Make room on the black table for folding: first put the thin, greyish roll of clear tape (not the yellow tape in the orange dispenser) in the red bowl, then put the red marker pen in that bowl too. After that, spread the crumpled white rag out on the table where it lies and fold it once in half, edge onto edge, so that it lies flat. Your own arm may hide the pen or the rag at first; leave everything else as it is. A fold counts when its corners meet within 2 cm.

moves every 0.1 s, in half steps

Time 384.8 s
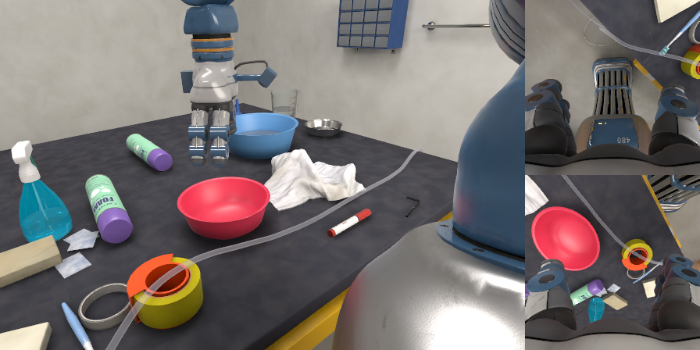C525 R482540373500600500488500401114t500428616i515570617m485570617e524426347 L440541275500600500512500599114t500572616i515429617m485429617e486433244

hold
R487498496t500505500i500494500m500494500
R466498489t500511500i500488500m500488500
R441498482t500511500
R422496477t500510499i500490499m500490499
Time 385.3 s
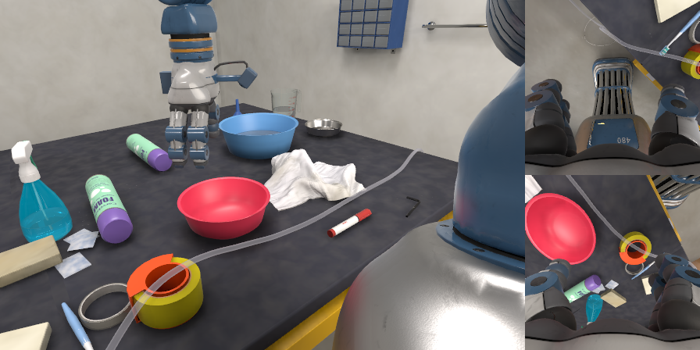C525 R475539371500600500488500401101t500437617i515561618m485561618e520427347 L440541275500600500512500599114t500572616i515429617m485429617e485433244

R411494473t500510499i500490499m500490499
R407494471t500511500i500489500m500489500
R407496473t500511500i500488500m500488500
R407496473t500512500i500488500m500488500
R407496471502500500500t500511500i500488500m500488500
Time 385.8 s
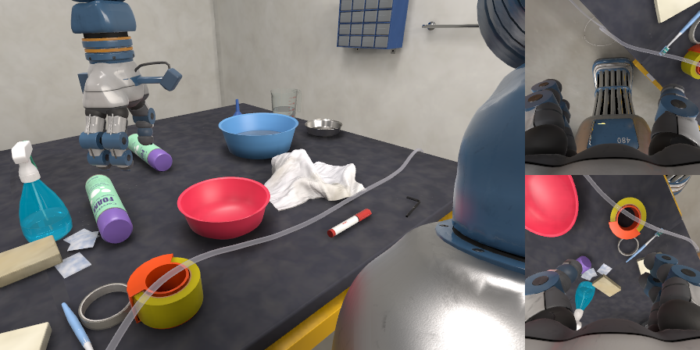C525 R447538363500600500488500401070t500452616i515545617m485545617e505434345 L440541275500600500512500599114t500572616i515429617m485429617e486433244

R411496473t500512500i500488500m500488500
R424496477t500512500i500488500m500488500
R441496482500500502500t500512500i500488500m500488500
R464498489t500504500i500499500m500499500 L502498500
R487498496t500511496i500491497m500491497
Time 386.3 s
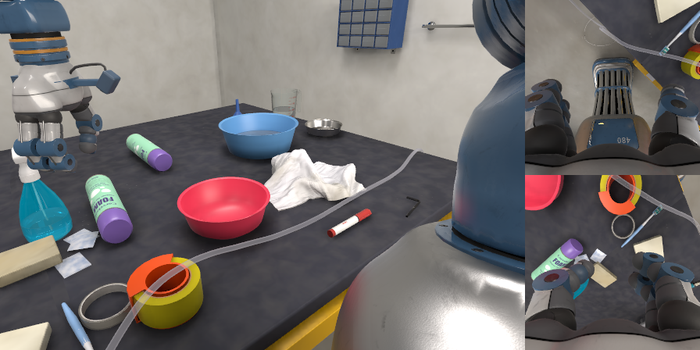C525 R431538358501600501488501401044t500466616i515533618m485533618e494441341 L440541275500600500512500599114t500572616i515429617m485429617e486433244

Rt500503500i500497500m500497500
Rt500507498i500494499m500494499
Rt500517493i500486495m500486495
Rt500501500i500499500m500499500
Rt500510496i500491497m500491497
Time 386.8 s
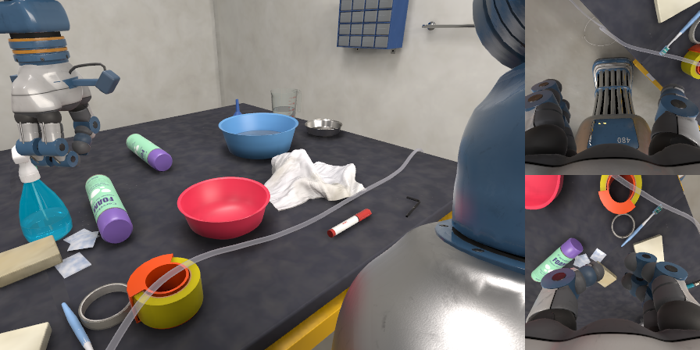C525 R431537358500600501488501401023t500478613i515523615m485523615e494441341 L440541275500600500512500599114t500572616i515429617m485429617e486433243

Rt500492504i500505503m500505503
Rt500494503i500504502m500504502
hold
hold
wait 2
R500502500
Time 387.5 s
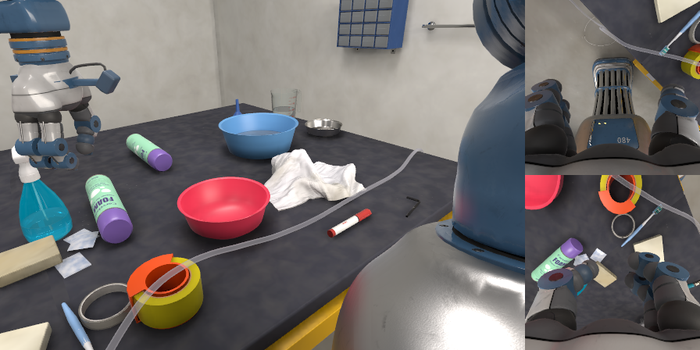C525 R431537358500600501488501401033t500471616i515527617m485527617e494441341 L440541275500600500512500599114t500572616i515429617m485429617e486433244

R500506500e499508496 Le504504497
R502512500e499514496 L500498500e507508495
R502518500e500520500 Le509510493
R500522500e500524500 Le511512492
R500528500e500528500 Le511516490
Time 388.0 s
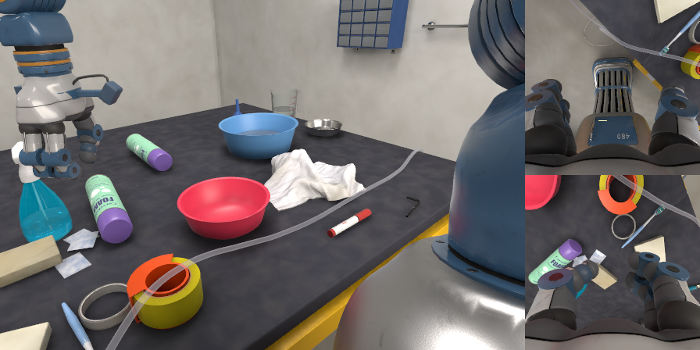C525 R431541358500600501488501401033t500471616i515527617m485527617e494446341 L440541275500600500512500599114t500572616i515429617m485429617e487435242

R502532500e500532500 Le513518490
R502534500e500536500 L502498500e515520490
R500536500e500538500 Le516524488
R500538500e500540500 Le514526488
R500540500e500542500 Le514526488
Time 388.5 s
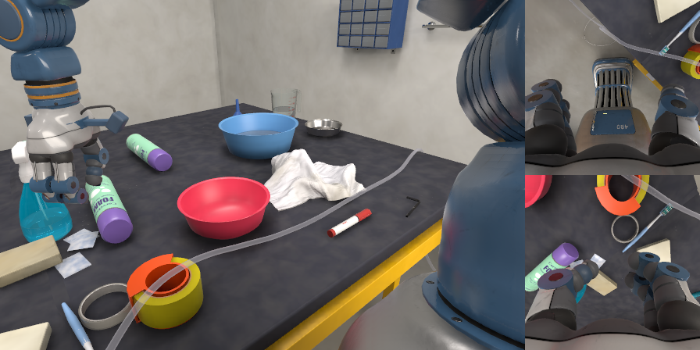C525 R431552358500600501488501401033t500471616i515527617m485527617e494456341 L440541275500600500512500599114t500572616i515429617m485429617e491441239

R502542500e500542500 Le514528488
R502542500e500542500 Le514530488
R500540500e500542500 Le512530488
R500540500e500542500 Le513530490
R500538500e502540500 Le513530490
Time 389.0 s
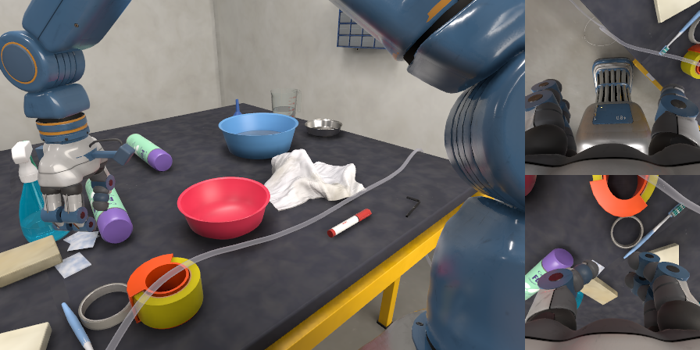C525 R431563358500600501488501401033t500471616i515527617m485527617e494467341 L440541275500600500512500599114t500572616i515429617m485429617e495449236

R502534500e502536500 L500500500e511530490
R502530500e502532500 Le509526493
R500528500e500528500 Le507522495
R500524500e498524500 Le505518495
R500518500e500518500 Le503514495
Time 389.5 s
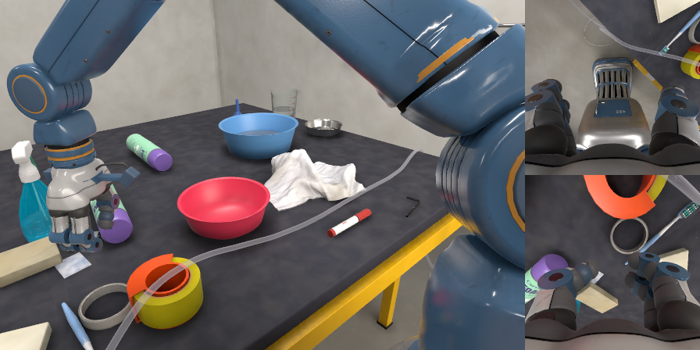C525 R431572358500600501488501401033t500471616i515527617m485527617e494476341 L440541275500600500512500599114t500572616i515429617m485429617e497456234

R502512500e500512500 L500502500
R502506500e500508500
R500502500 L502500500
hold
hold
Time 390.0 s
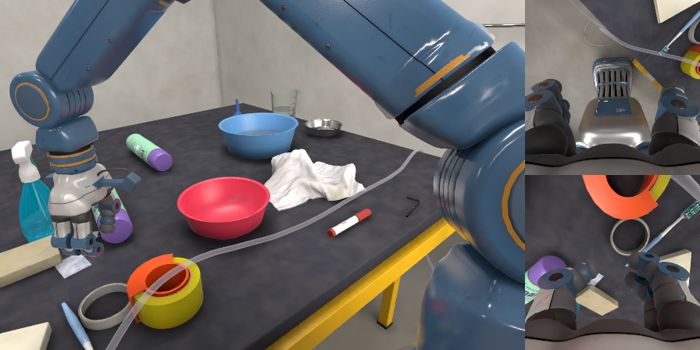C525 R431573358500600501488501401033t500471616i515527617m485527617e494478341 L440541275500600500512500599114t500572616i515429617m485429617e498457233

hold
R504526499
R508552501
R510576503
R510588501
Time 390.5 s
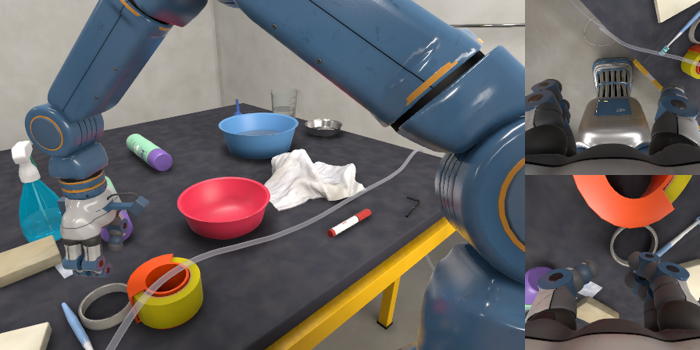C525 R432583359500600501488501401033t500471616i515527617m485527617e491482342 L440541275500600500512500599114t500572616i515429617m485429617e498457233

R510582501
R506564501
R502546500
R502534500
R502518500
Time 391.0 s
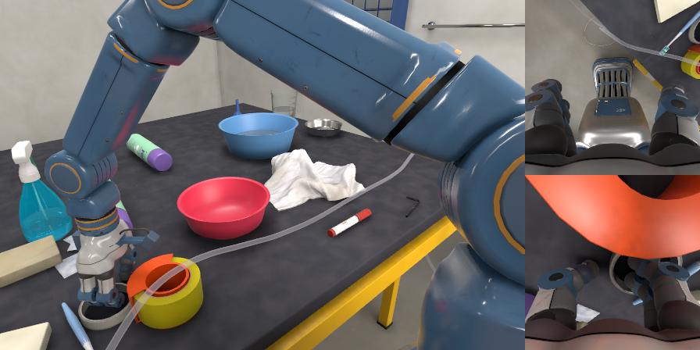C525 R433599359500600501488501401033t500472615i515527617m485528617e486490344 L440541275500600500512500599114t500572616i515429617m485429617e498457233

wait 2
Rt500502500i500498500m500498500
Rt500504500i500496500m500496500
hold
Rt500504500i500496500m500496500
Rt500504500i500496500m500496500
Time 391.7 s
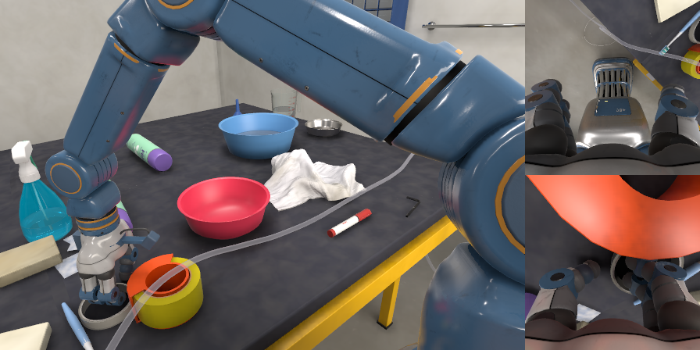C525 R433599359500600502488502401028t500473616i515524617m485524617e486490344 L440541275500600500512500599114t500572616i515429617m485429617e498457233

Rt500504500i500496500m500496500
Rt500505500i500496500m500496500
Ri500496500m500496500
Rt500505500i500496500m500496500
Rt500505500i500496500m500495500
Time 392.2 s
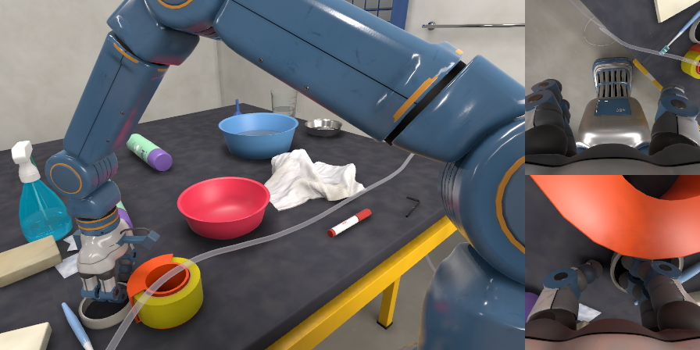C525 R433599359500600502488502401020t500476616i515520617m485520617e486490343 L440541275500600500512500599114t500572616i515429617m485429617e498457233

Rt500505500i500496500m500495500
Rt500506500i500495500m500495500
Ri500495500m500494501
Rt500506500i500494503m500493503
Rt500506500i500494503m500493502
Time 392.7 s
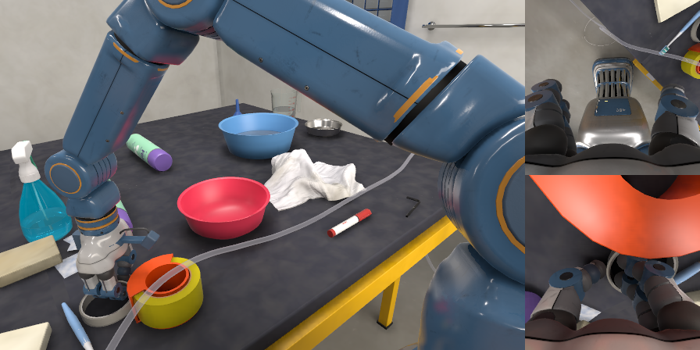C525 R433599359500600502488502401008t500481616i515514618m485512618e486490343 L440541275500600500512500599114t500572616i515429617m485429617e498457233

Rt500503499i500494501m500496501
Rt500505496i500499497m499501498
Rt500509494i500498495m499497495
R502512502t500512493i500496495m499495495
R503490504t500510495
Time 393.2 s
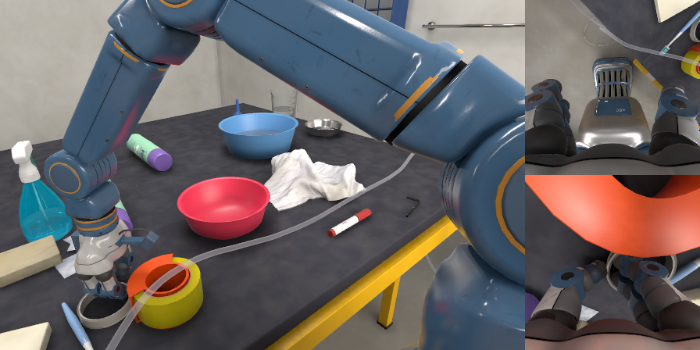C525 R433599358499600501488501401004t500483615i515511618m486510618e486490344 L440541275500600500512500599114t500572616i515429617m485429617e498457233

R503462504t500508496i501494496
R500428500500510500500m498492495
R502410500500520500500
R507412503500528500500
R512424510500534498500
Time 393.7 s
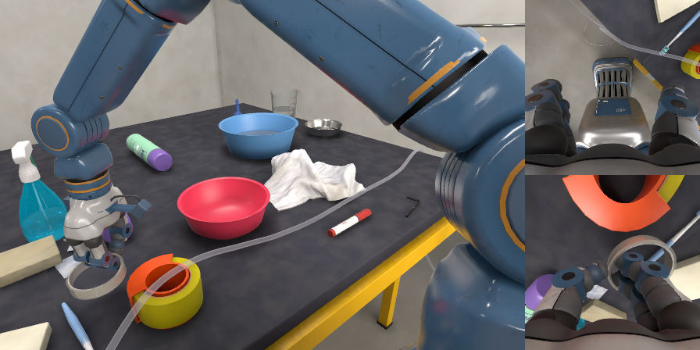C525 R433584359500600501478501402003t500484615i514511618m486510618e493480342 L440541275500600500512500599114t500572616i515429617m485429617e498457233

R524444525500536498500
R536464539500534500500
R548484554500534500500
R558496564500536500500i502493495
R562502568500536500500
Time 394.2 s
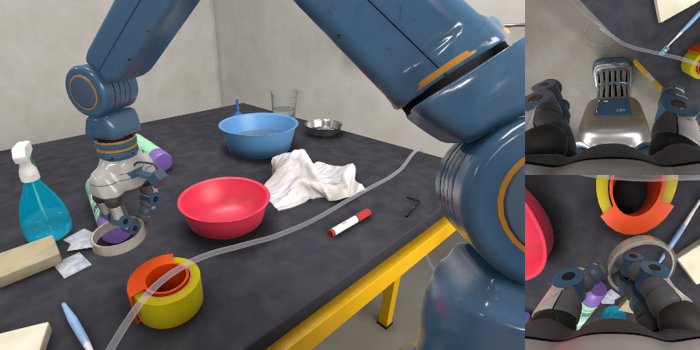C525 R444573371500600501444501417003t500484615i514511617m486510618e501473344 L440541275500600500512500599114t500572616i515429617m485429617e498457233

R562502566500534500500
R560502566500534500500
R560502568500534500500
R562504568500534498500
R562502566500534500500
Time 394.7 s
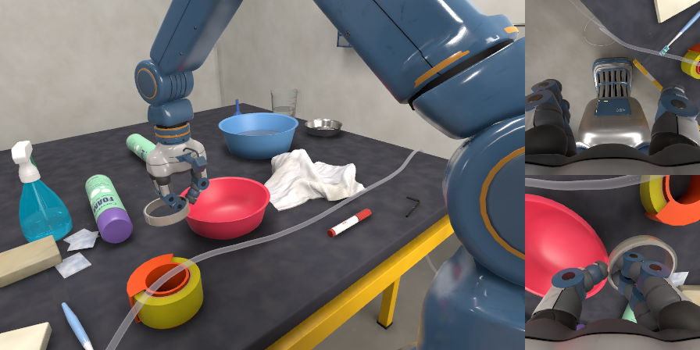C525 R459574387501600500422501437003t500484615i515511617m486510618e508472350 L440541275500600500512500599114t500572616i515429617m485429617e498457233

R560502566500536500500
R560502566500536500500t500506497i503493497m497491495
R560504566500534500500
R558502562502532500500
R548502550502526500500
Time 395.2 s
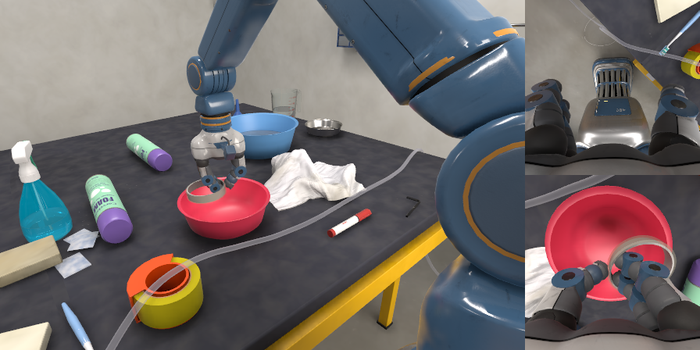C525 R477575407501600500405501468004t500484615i515511618m486510618e514475357 L440541275500600500512500599114t500572616i515429617m485429617e498457233

R536502537500518500500
R519500519500510500500 L500500500
hold
R500498500
hold
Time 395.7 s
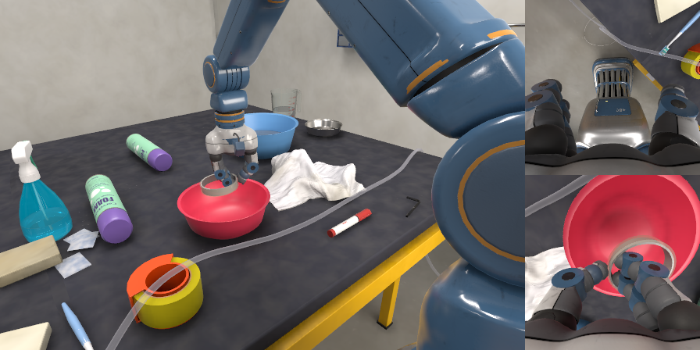C525 R482575412501600500403501477004t500484615i515511618m486510618e515476358 L440541275500600500512500599114t500572616i515429617m485429617e498457233

R500504500
R500520500i504493495m496491494e486510502
R502540500
R502562500
R504576499
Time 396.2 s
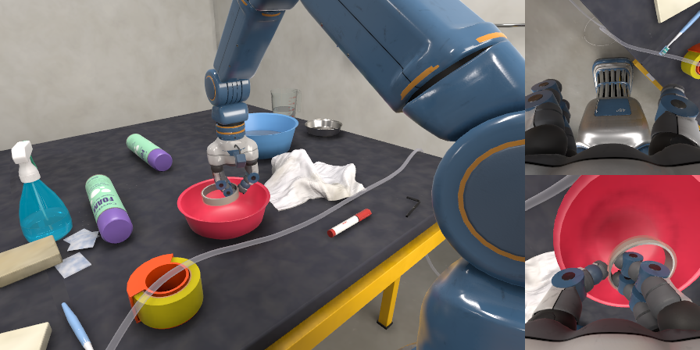C525 R482583412501600500403501477003t500484615i515511617m486510618e512480360 L440541275500600500512500599114t500572616i515429617m485429617e498457233

R504570499
R502554498
R500540498
R500530500
R500514502
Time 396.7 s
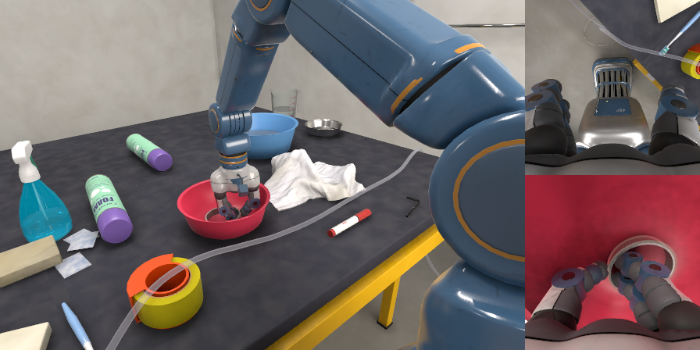C525 R483597412501600500403501477004t500484615i515511617m486510618e509488365 L440541275500600500512500599114t500572616i515429617m485429617e498457233

R502504500
hold
hold
Rt500506497i503493496m498492495
Rt500503499i502497499m498496498
Rt500499500i500500499m500500499
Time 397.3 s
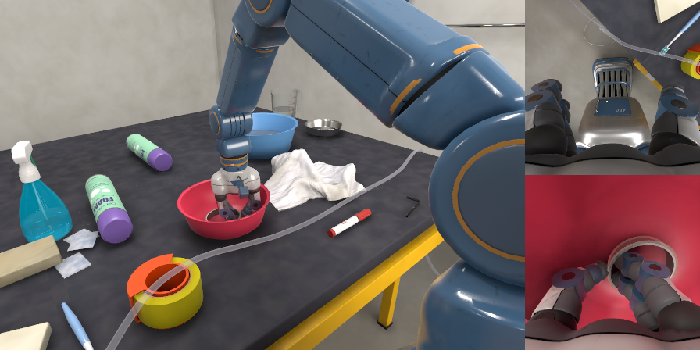C525 R483598412501600501403501477004t500484616i515511618m486510618e509488365 L440541275500600500512500599114t500572616i515429617m485429617e498457233

Ri500501500m500502499
Rt500498500i500502499m500502499
Rt500498500i501503500m499503499
Rt500496499i501504499m499504499
Rt500494500i501507500m499508500
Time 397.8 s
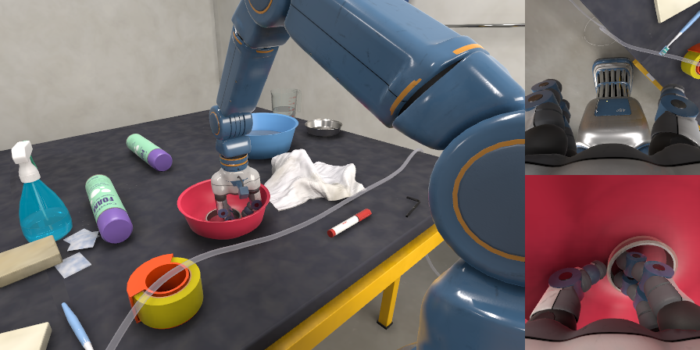C525 R483598412501600500403501477011t500480615i515514617m486514616e509488365 L440541275500600500512500599114t500572616i515429617m485429617e498457233

Rt500496500
Rt500498501
hold
R500484500
R500460500
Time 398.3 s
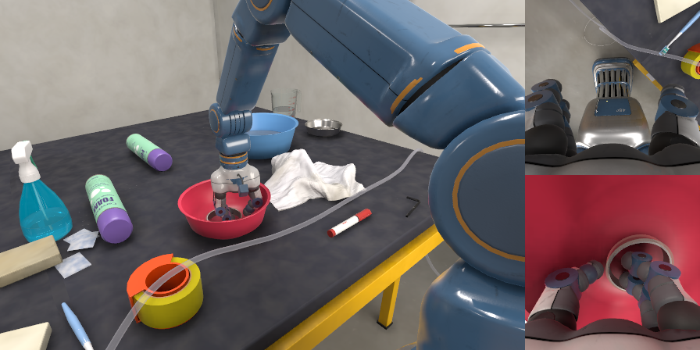C525 R483596412501600500403501477019t500478616i515520617m485520617e509488364 L440541275500600500512500599114t500572616i515429617m485429617e498457233

R500434500500508500500i500501500
R500416500500522500500
R506414499500530500500
R518424497500534500500
R538446497500536500500
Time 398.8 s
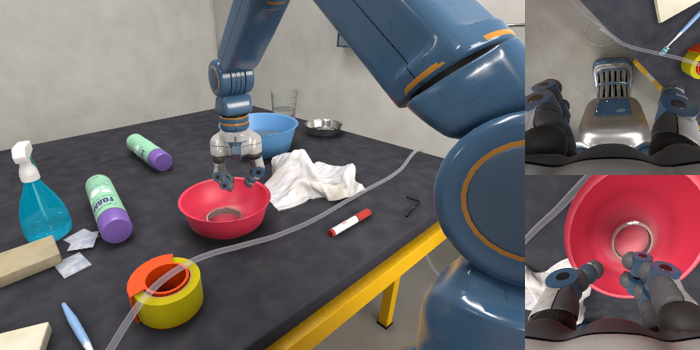C525 R484577412501600501400501497020t500478616i515520617m485520617e514476358 L440541275500600500512500599114t500572616i515429617m485429617e498457233

R560468495500536500500
R576486493498536500500
R586496492498536500500
R590500491500534500500
R592500493500534500500
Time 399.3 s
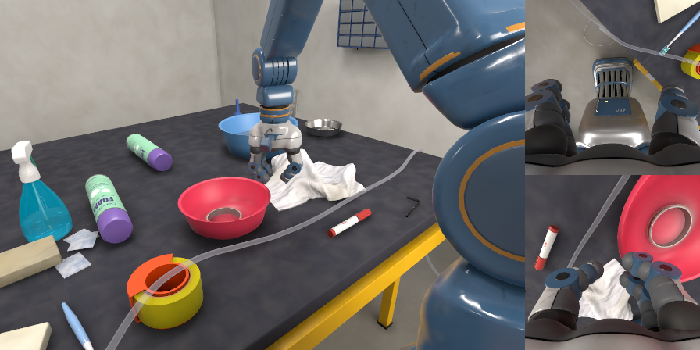C525 R507573410500600500406500534020t500478616i515520617m485520617e524468355 L440541275500600500512500599114t500572616i515429617m485429617e498457233

R592498493500536500500
R592500493500536500500
R590504491500536500500
R588510491500536500500
R586518494500536500500
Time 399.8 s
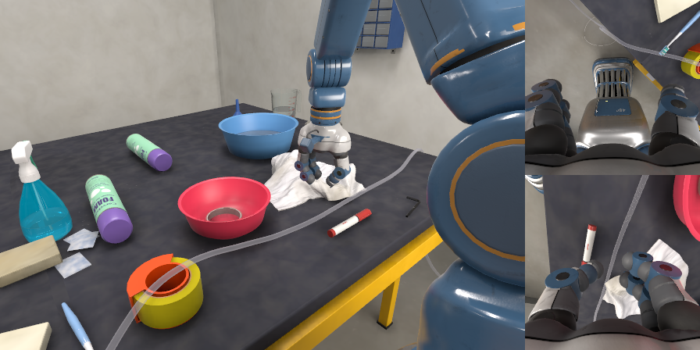C525 R532574408500600500423500564020t500478616i515520617m485520617e534464354 L440541275500600500512500599114t500572616i515429617m485429617e498457233

R582526492500534500500
R570528494500530500500
R554524494500522500500
R534516497500514500500
hold
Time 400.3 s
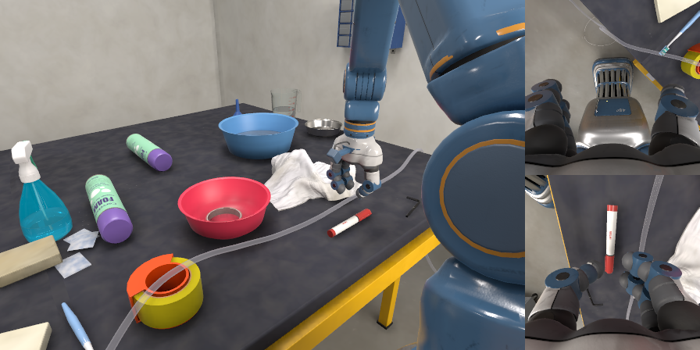C525 R546580406500600500439500579020t500478616i515520617m485520617e538466357 L440541275500600500512500599114t500572616i515429617m485429617e498457233

hold
hold
hold
R502518500t500497499i500503500m500504500
R502538500t500494499i500506500m500506500
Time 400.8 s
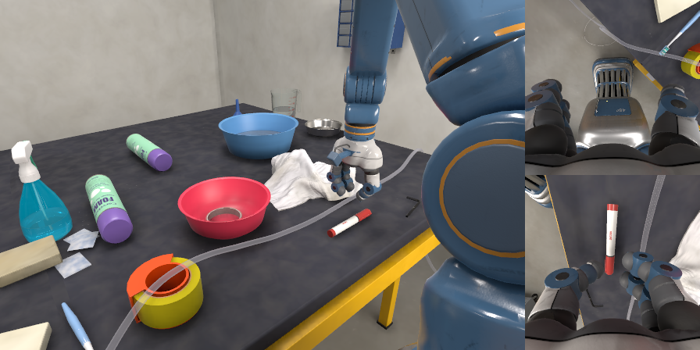C525 R546581406500600500438500579020t500477616i515521617m485520617e537467358 L440541275500600500512500599114t500572616i515429617m485429617e498457233

R502556498t500495500
R502564498
R502556498
R502544500t500499500
R502534500
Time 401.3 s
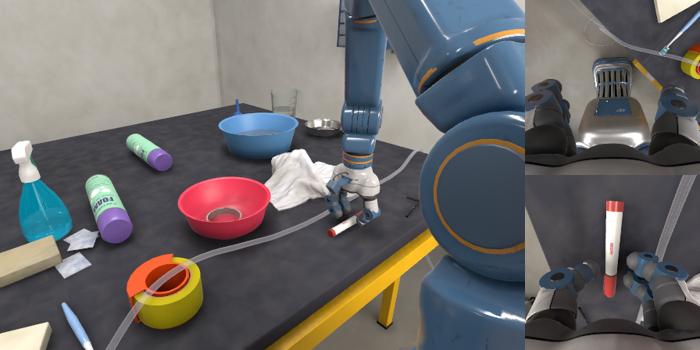C525 R547596406500600500438500579030t500473616i515526617m485526617e536476367 L440541275500600500512500599114t500572616i515429617m485429617e498457233

R500526500
R500514500
hold
R500504500500500500500
hold
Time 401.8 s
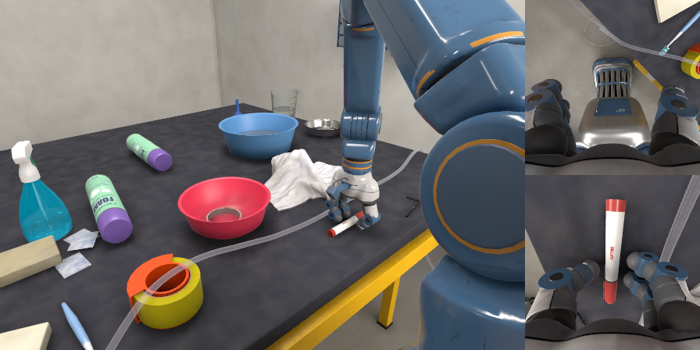C525 R547599406500600500438500579031t500473615i515526617m485526617e536478369 L440541275500600500512500599114t500572616i515429617m485429617e498457233

Rt500501501i500498500m500498500
Rt500504500i500496500m500496500
hold
R498504500t500504500i500495500m500495500
Rt500504500i500495500m500495500
Ri500495500m500495500
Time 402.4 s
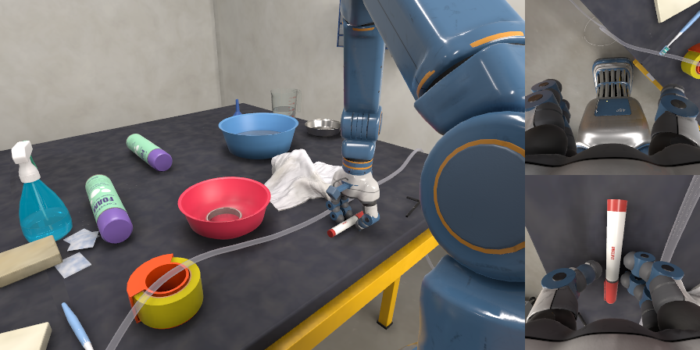C525 R547599406500600500438501579024t500475615i515522617m485522617e536478368 L440541275500600500512500599114t500572616i515429617m485429617e498457233

Rt500504500i500495500m500495500
Rt500504500i500495500m500495500
Rt500504500i500495500m500495500
Rt500504500i500495500m500495500
Rt500504500i500494502m500493502
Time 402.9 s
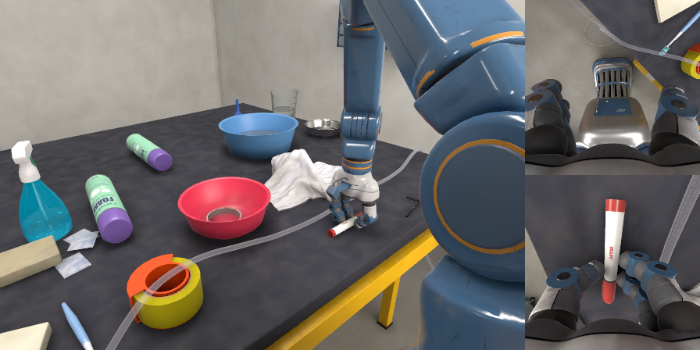C525 R547599406500600500438500579014t500479616i515516618m485516618e536478368 L440541275500600500512500599114t500572616i515429617m485429617e498457233

Rt500501500m500497501
Rt500503498i500498498m500498498
Rt500506496i500498496m500498496
Rt500508495i500498495m500497495
hold
